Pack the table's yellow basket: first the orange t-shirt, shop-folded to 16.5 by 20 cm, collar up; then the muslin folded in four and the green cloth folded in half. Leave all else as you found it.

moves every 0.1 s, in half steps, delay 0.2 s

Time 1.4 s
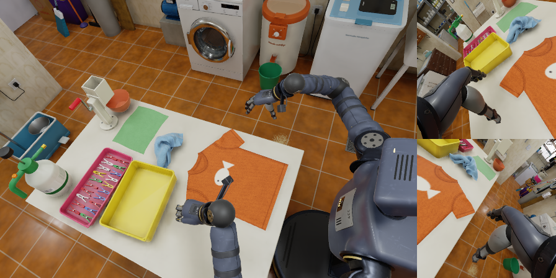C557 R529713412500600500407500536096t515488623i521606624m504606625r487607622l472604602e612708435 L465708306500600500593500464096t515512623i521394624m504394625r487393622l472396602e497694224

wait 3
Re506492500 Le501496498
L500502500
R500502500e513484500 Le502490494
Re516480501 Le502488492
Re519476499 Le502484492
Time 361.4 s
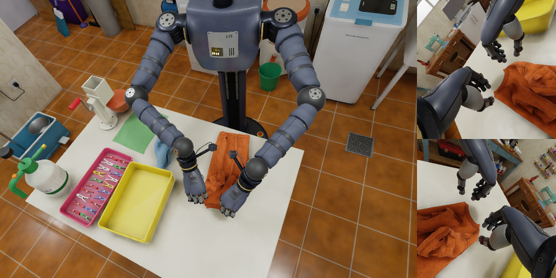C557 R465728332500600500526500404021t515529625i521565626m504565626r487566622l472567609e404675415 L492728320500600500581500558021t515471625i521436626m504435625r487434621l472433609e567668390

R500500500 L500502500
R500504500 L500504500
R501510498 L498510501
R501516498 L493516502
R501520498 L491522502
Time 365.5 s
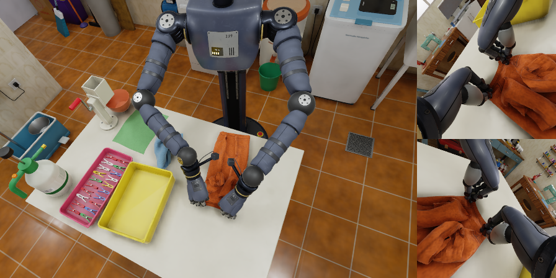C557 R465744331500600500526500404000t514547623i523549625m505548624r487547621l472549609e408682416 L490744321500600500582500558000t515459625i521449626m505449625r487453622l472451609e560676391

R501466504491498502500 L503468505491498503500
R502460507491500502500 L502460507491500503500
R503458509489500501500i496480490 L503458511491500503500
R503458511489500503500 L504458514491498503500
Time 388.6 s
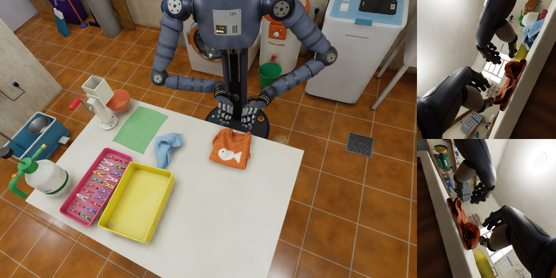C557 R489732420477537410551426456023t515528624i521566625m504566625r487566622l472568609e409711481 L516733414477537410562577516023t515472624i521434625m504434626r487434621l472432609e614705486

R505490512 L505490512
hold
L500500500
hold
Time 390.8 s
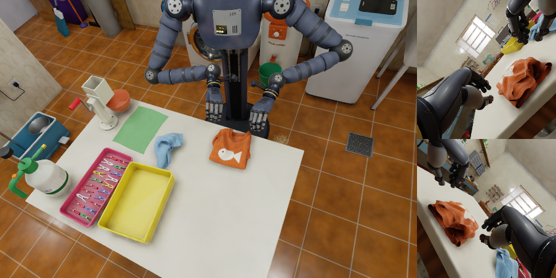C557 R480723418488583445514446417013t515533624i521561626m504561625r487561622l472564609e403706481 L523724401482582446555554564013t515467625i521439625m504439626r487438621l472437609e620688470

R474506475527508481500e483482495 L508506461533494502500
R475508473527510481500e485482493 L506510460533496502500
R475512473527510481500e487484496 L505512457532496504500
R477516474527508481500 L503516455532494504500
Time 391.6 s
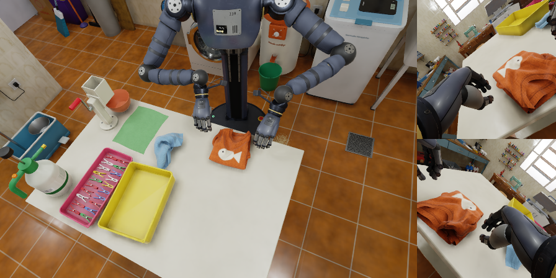C557 R470729408510598481491482402013t515533624i521561626m504561625r487561622l472564609e397701480 L525730384481598489547519586014t515467625i521439625m504439626r487438621l472437609e612680453

R491552483511504491500 L491550474515496500500e470508476
R495544490506504494500 L494542484508498500500
R497530495504502495500 L497530491506500502500
R501516496 L497516497
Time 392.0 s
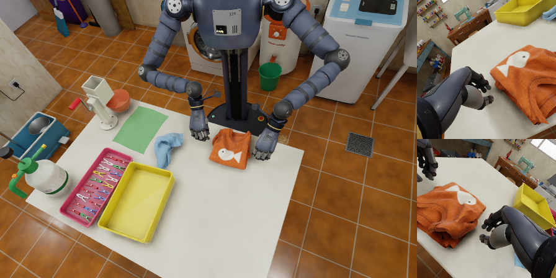C557 R468739404519598493486495401013t515533624i521561626m504561625r487561622l472564609e398703481 L523739378480598504545505589014t515467625i521439625m504439626r487438621l472437609e605681447

R505506497 L496506501
R511502497 L491502502
R514502496 L486502504
R514502494 L482502505
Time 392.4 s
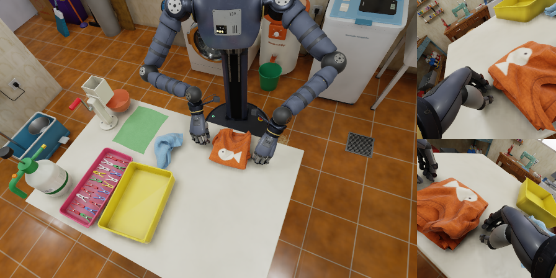C557 R468742403520598494485497401013t515533624i521561626m504561625r487561622l472564609e399704481 L522743377480598506545504589014t515467625i521439625m504439626r487438621l472437609e604683447

R516502494 L480502504
R519500493 L482500505
R521498494 L482500505
R518498495 L484500506
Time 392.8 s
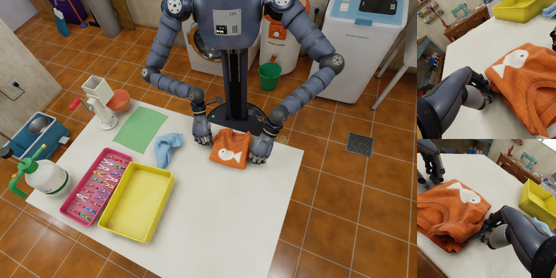C557 R472743402520598494485497401013t515533624i521561626m504561625r487561622l472564609e402705479 L518743378480598506545504589014t515467625i521439625m504439626r487438621l472437609e602684446

R514498496e510496486 L486500506
R509498497 L490498505
R507498498 L493498502
hold
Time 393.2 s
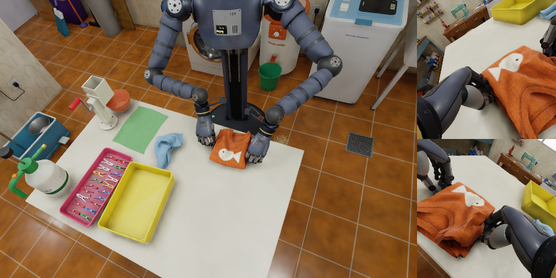C557 R475742400520598494485497401013t515533624i521561626m504561625r487561622l472564609e404704477 L515743379480598506545504589014t515467625i521439625m504439626r487438621l472437609e600685445

R502498501
L500500500
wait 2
R500500500502500501500
hold
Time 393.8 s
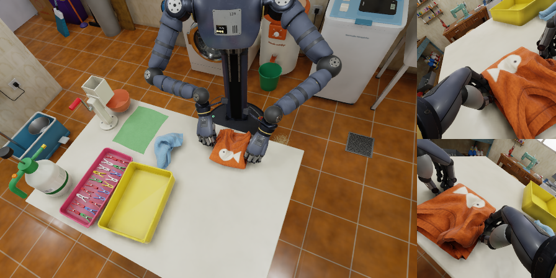C557 R476742400520598494485497401013t515533624i521561626m504561625r487561622l472564609e405705476 L514743379480598506545504589014t515467625i521439625m504439626r487438621l472437609e600685445

hold
hold
R493500504 L507498498
R483496507 L516496496
R481490509498502501500 L526488495498500499500
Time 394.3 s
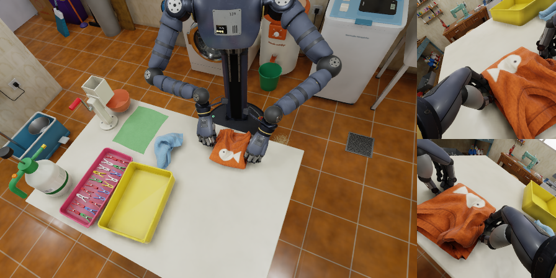C557 R475742400520598494485497401013t515533624i521561626m504561625r487561622l472564609e404704476 L515743379480598506545504589014t515467625i521439625m504439626r487438621l472437609e600685445

R486482506495502503500 L534478500494500498500
R493470504493504504500 L534466512487502500500
R498462501491506508500 L531460528481504501500
R503460503488508511500 L532460539477504501500
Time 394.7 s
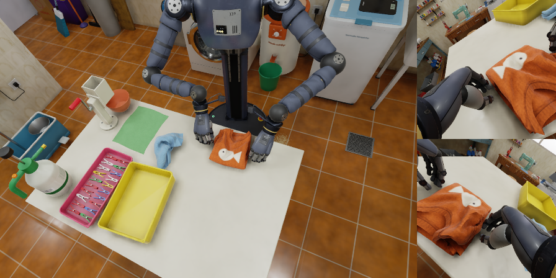C557 R472738402518598491483494402013t515533624i521561626m504561625r487561622l472564609e402704478 L521738379480598502545508589014t515467625i521439625m504439626r487438621l472437609e606682448

R505464504486508512500 L531464543473504500500
R506474502484508512500 L531476543470506501500
R509484498484510512500 L531488541470506501500
R514488496484510512500 L532494539470506501500
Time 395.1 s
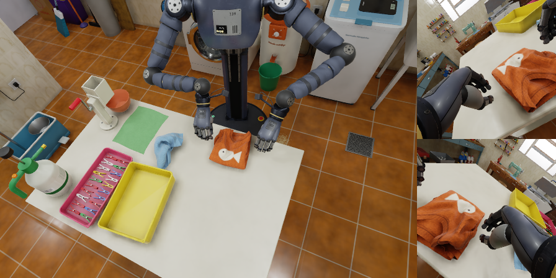C557 R473730402509598480479482404013t515533624i521561626m504561625r487561622l472564609e404704476 L528731387479596483548526584014t515467625i521439625m504439626r487438621l472437609e617680459

R521490492486508512500e529504480 L530494538470506501500
R527492487486508512500e535502475 L528496538468506501500
R529494486486508512500 L524498537468506501500
R534494485484508512500 L523500534469506499500
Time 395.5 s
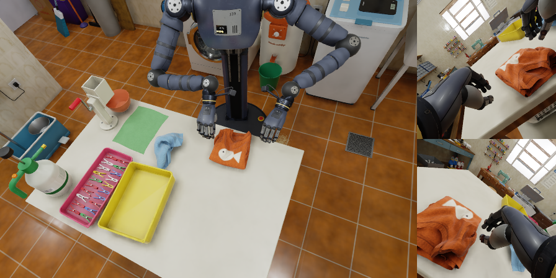C557 R476728399499595469475470408013t515533624i521561626m504561625r487561622l472564609e411705472 L534729395477590462551544574014t515467625i521439625m504439626r487438621l472437609e625681473

R534496483484508510500 L523500534471506500500e514514563
R534498483487508509500 L520500531473506500500e510518564
R529498486489506509500 L515502526475504501500e503524559
R522500490492504506500 L511502520481502501500e498526549
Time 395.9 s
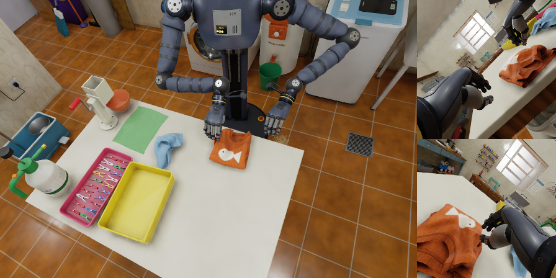C557 R483727395489591459472458414013t515533624i521561626m504561625r487561622l472564609e421706468 L539728401474580445554559560014t515467625i521439625m504439626r487438621l472437609e629684486

R515500492494504505500 L507502512487502500500e495522538
R507500496 L502502507e496512520
L502502501496500499500
hold
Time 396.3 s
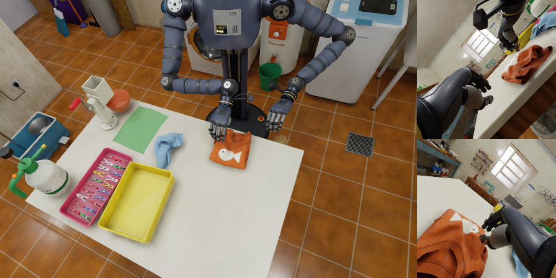C557 R487727394485588455471453417013t515533624i521561626m504561625r487561622l472564609e426706466 L541729404473573438555565553014t515467625i521439625m504439626r487438621l472437609e628688494

R500500500 L500500500500500500500
Ri500501500
Rt514506499i501509501m500505502r500501500
Rt538522491i503542498m499528506r499515503l499504500
Rt548539476i504564486m499559499r498539501l495516500
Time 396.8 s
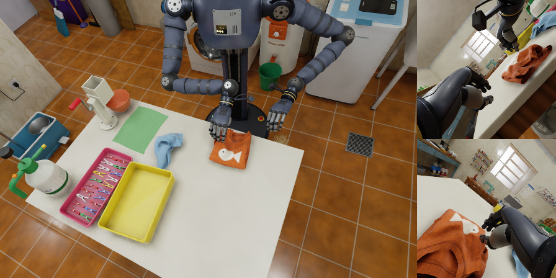C557 R487727394485588456471453416014t515533624i521561626m504561625r487561622l472564609e426706466 L541729404473573437555565553014t515467625i521439625m504439626r487438621l472437609e628689495

Rt536551462i504565474m500573484r496565489l489541491
Rt505553456i503539478m501556478r496567473l488548481
Rt495535469i501517486m501535477l492536481
Rt488519484i501508492m501515487l498517487
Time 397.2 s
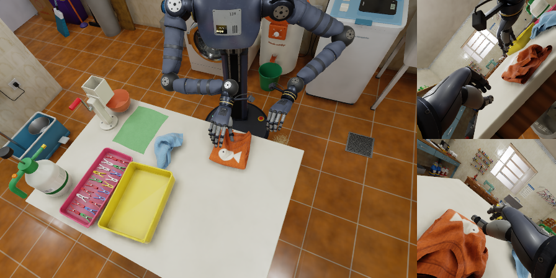C557 R487727393485588456472453416038t569577596i525630610m503629621r484614620l464592607e426706466 L541729404473573437555565553014t515467625i521439625m504439626r487438621l472437609e628689495

Rt493505497i501506494m500508492l501508492
Rt495502501l501505494
R501506498l500504496
R504512495498500501500i500501498
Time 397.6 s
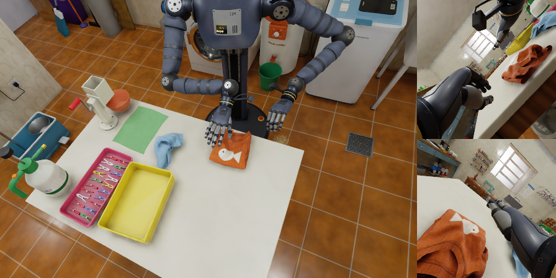C557 R487727394485588456472453416029t557604574i527643598m504652603r482644598l460620588e426706466 L541729404473573437555565553014t515467625i521439625m504439626r487438621l472437609e628689495

R507520492493500502500
R510526488491498502500
R510532486491498502500i500501498
R510538486493500502500
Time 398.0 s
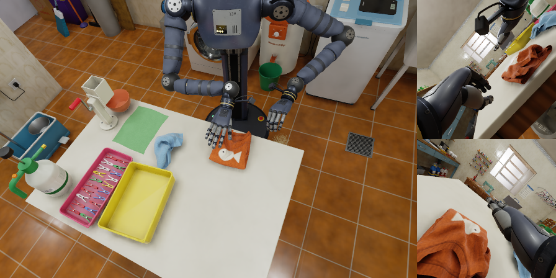C557 R488730392484587453472450418029t556604574i527643598m504653602r482644598l460623585e428707466 L541729404473573437555565553014t515467625i521439625m504439626r487438621l472437609e628689495

R508542488493500502500
R507540492493500502500e512506502
R504542495
R501542496 L498498499
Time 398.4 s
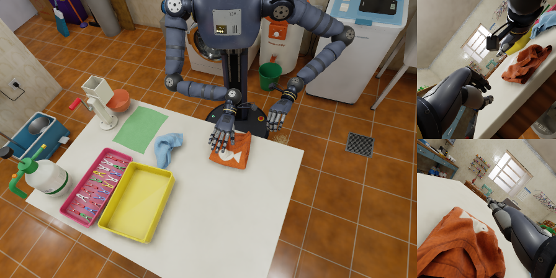C557 R490738389483584448473445421028t556604574i527641600m504653602r482644598l460623585e431709467 L541729404473573437555565553014t515467625i521439625m504439626r487438621l472437609e628689495

R502544501
R501542502
R499538502
R499532502
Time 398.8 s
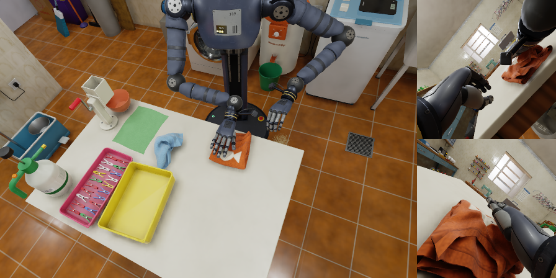C557 R490748388482583447474444421028t556604574i527641600m504653602r482644598l460623585e433712469 L541729404473573437555565553014t515467625i521439625m504439626r487438621l472437609e628689494

R499526502
R500516500
R500508500
hold
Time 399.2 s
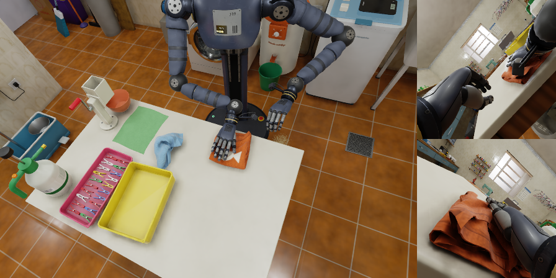C557 R490754389482583447474444421028t556604574i527641600m504653602r482644598l460623585e434713471 L541729404473573437555565553014t515467625i521439625m504439626r487438621l472437609e628689494

hold
hold
R500502500
R500504500
R500504500
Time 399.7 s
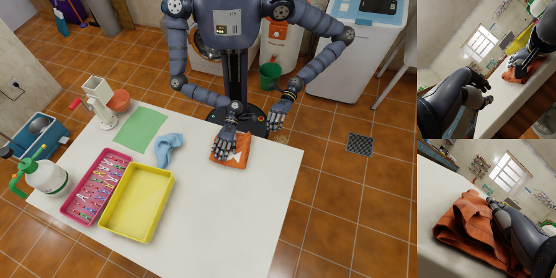C557 R490755389482583447474444421028t556604574i527641600m504653602r482644598l460623585e435713471 L541729404473573437555565553014t515467625i521439625m504439626r487438621l472437609e628689494

R500504500
R500504500
R500504500
R500504500
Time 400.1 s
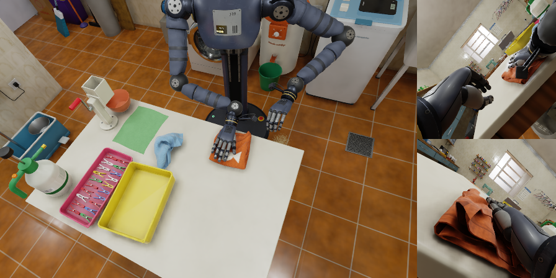C557 R490756388482583447474444421028t556604574i527641600m504653602r482644598l460623585e435713471 L541729404473573437555565553014t515467625i521439625m504439626r487438621l472437609e628689494

R500504500
R500504500
R500504500
R498504499
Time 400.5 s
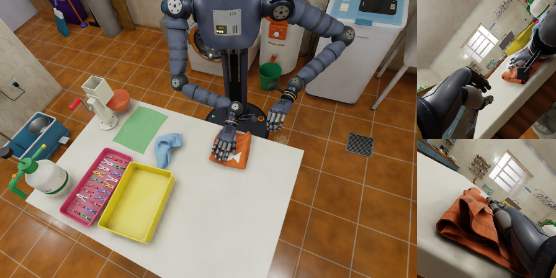C557 R490757388482583447474444421028t556604574i527641600m504653602r482644598l460623585e435713471 L541729404473573437555565553014t515467625i521439625m504439626r487438621l472437609e628689494

R498504499
R498504499
hold
hold
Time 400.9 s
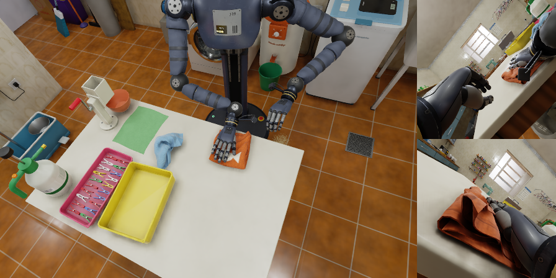C557 R490757388482583447474444421028t556604574i527641600m504653602r482644598l460623585e435714471 L541729404473573437555565553014t515467625i521439625m504439626r487438621l472437609e628689494

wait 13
R500504500
R500508500
hold
hold
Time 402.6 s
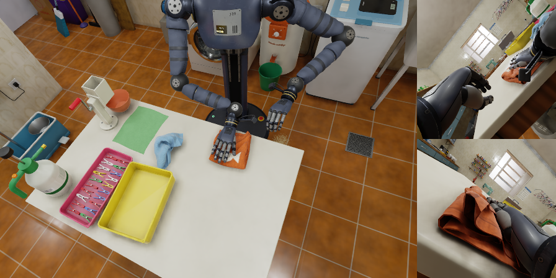C557 R490758388482583447474444421028t556604574i527641600m504653602r482644598l460623585e436714472 L541729404473573437555565553014t515467625i521439625m504439626r487438621l472437609e628689494

R500502500
hold
R501504502
R502504507
R503504511500502500500
R506502516
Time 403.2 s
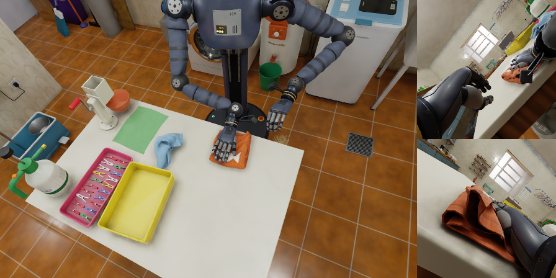C557 R490759389482583447474444421028t556604574i527641600m504653602r482644598l460623585e436714472 L541729404473573437555565553014t515467625i521439625m504439626r487438621l472437609e628689494

R508502521498504499500
R508504523
R508504523500504500500
R508504523499504502500
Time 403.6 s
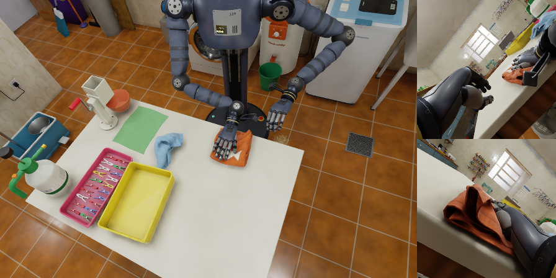C557 R492759393482583447472444422028t556604574i527641600m504653602r482644598l460623585e437716474 L541729404473573437555565553014t515467625i521439625m504439626r487438621l472437609e628689494

R508504523499504502500
R508504523500504500500
R508506523500504500500
R508506521500504500500
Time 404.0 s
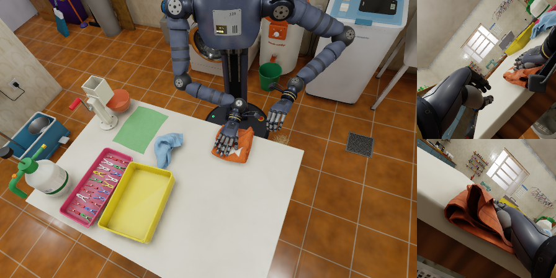C557 R493760398480583448469444423028t555604574i527641600m504653602r482644598l460623585e439717476 L541729404473573437555565553014t515467625i521439625m504439626r487438621l472437609e628689494

R507504519l500499500
R504504514499502502500
R502506509t500499500
Rl500500499 L500500500
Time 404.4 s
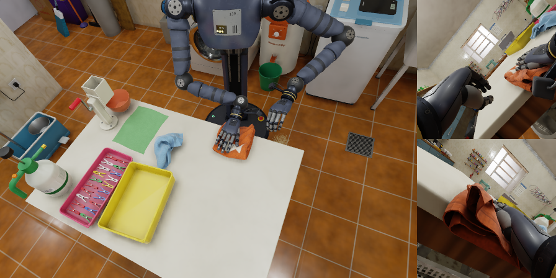C557 R495760402479583449468445423028t555604574i527641600m504653602r482645598l460622585e440719478 L541729404473573437555565553014t515467625i521439625m504439626r487438621l472437609e628689494

hold
Rl500500501
Rt500500501l500501500
Rl500500501
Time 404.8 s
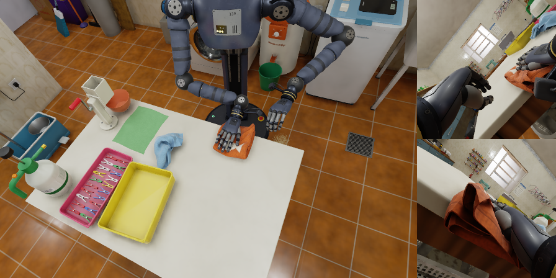C557 R495760402479583449468445423028t554604574i527641600m504653602r482645598l460622584e440719478 L541729404473573437555565553014t515467625i521439625m504439626r487438621l472437609e628689495

hold
Rt501500500
Rt502499500
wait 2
R498504499
R499504502
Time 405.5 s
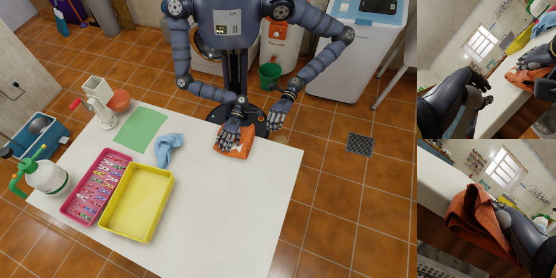C557 R495760402479583449468445423028t555604574i527641600m504653602r482645598l460623585e440719478 L541729404473573437555565553014t515467625i521439625m504439626r487438621l472437609e628689495

R500504506
R502504509
R503502511
R504502514
R504504514
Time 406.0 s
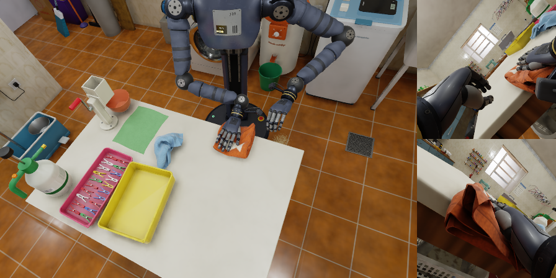C557 R495760403479583449468445423028t556604574i527641600m504653602r482645598l460623585e440719479 L541729404473573437555565553014t515467625i521439625m504439626r487438621l472437609e628689495

R503502509
R501502504
hold
hold
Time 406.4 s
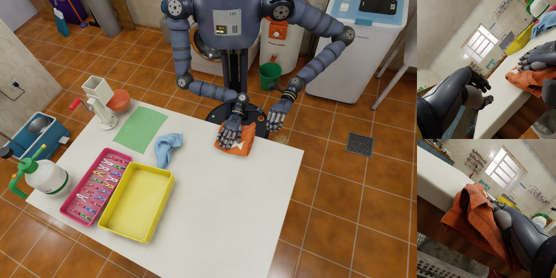C557 R496760406479583449468445423029t556604574i527641600m504653602r482645598l460623585e441720480 L541729404473573437555565553014t515467625i521439625m504439626r487438621l472437609e628689495

hold
hold
Rt499500500
hold
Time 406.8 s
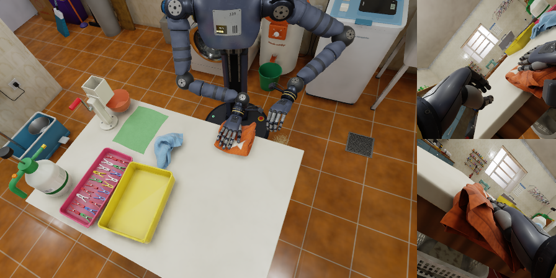C557 R496760406479583449468444423029t556604574i527641600m504653602r482645598l460623585e441720480 L541729404473573437555565553014t515467625i521439625m504439626r487438621l472437609e628689495

R498498499t498501500
R498490499t496501501
R498480499l500501500
R500466500t499500500
